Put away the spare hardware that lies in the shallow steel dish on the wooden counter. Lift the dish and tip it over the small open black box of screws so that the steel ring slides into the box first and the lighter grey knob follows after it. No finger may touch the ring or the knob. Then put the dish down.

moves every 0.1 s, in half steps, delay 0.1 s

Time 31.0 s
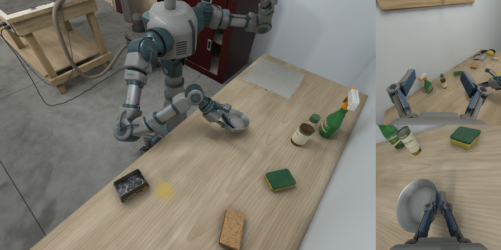C551 R550667382574565481453528416005e441669380 L595567455527507404406524476096e609629542

R529534521501498498500
R516526512
R505520507
R499512504
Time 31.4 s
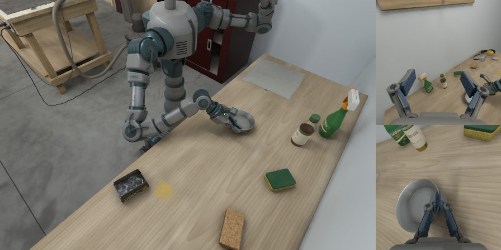C551 R558675387576563484456531416005e446676384 L596567456527507404406524476096e609629542

hold
hold
hold
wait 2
R497498498
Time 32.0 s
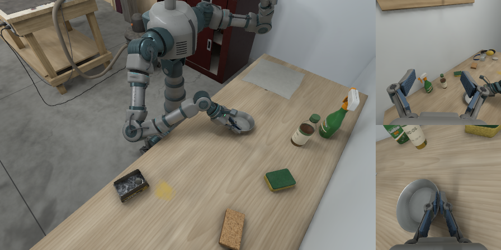C551 R559677387576563484456531416005e446676385 L596567456527507404406524476096e609629543

R495498496
hold
hold
R499498502500500500517
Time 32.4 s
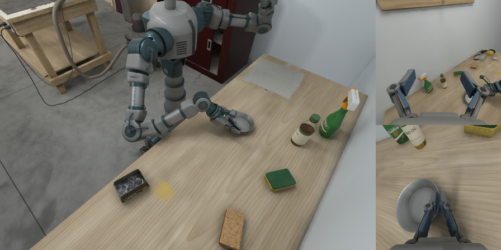C551 R558677386576563484456531416005e445676385 L596567456527507404406524476096e609629543

hold
hold
hold
hold
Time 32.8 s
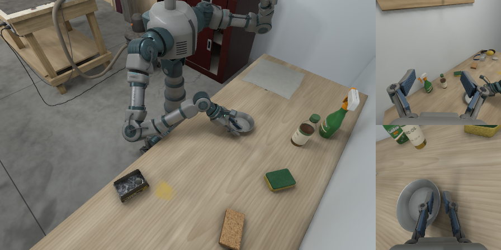C551 R558677386576563484456531416023e445676385 L596567456527507404406524476096e609629543

R493488502
R482474503
R469450506
R461430510500500500540
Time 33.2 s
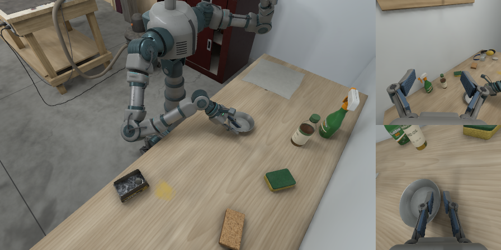C551 R556674387576563484456531416023e444675384 L596567456527507404406524476096e609629543

R461416510500500500540
R465410508500500500540
R475420506500500500540
R486440504500500500540
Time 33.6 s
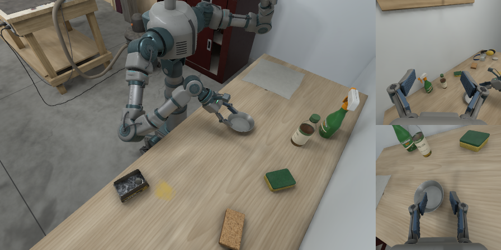C551 R548656388576563483456531416061e444669379 L595567456527507404406524476096e609629543

R493464502500500500525
R496484502
hold
hold
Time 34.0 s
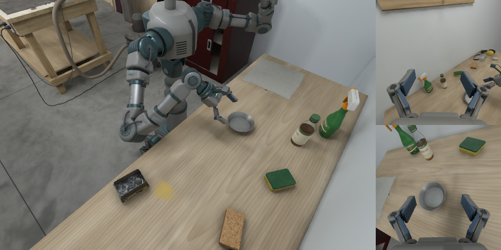C551 R547650389576563484456531416096e447665376 L596567455527507404406524476096e609629543

hold
hold
hold
hold
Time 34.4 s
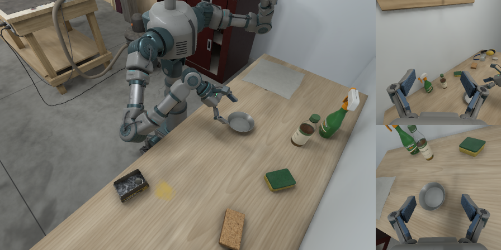C551 R547650389576563484456531416096e447665376 L596567455527507404406524476096e609629542

hold
hold
hold
hold
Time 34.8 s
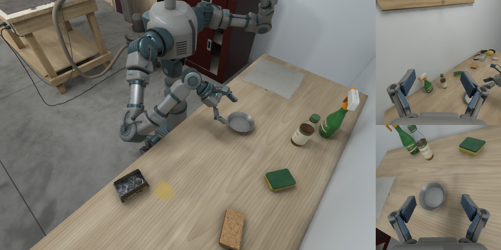C551 R547650389576563484456531416096e447665376 L596567455527507404406524476096e609629542

done
